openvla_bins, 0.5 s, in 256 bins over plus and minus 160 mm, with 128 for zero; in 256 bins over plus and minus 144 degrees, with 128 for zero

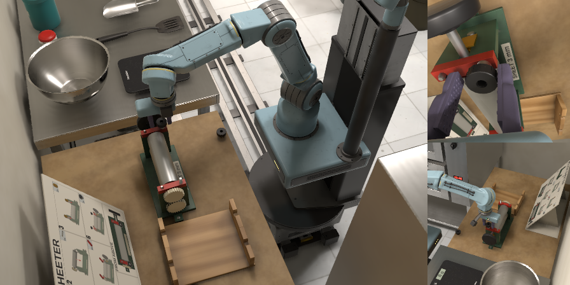R -133 -64 1377, 2 61 79, 97 -20 13, 38. Camera 1197, -2 -61 -79

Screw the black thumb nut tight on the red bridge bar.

127 132 125 128 141 144 70
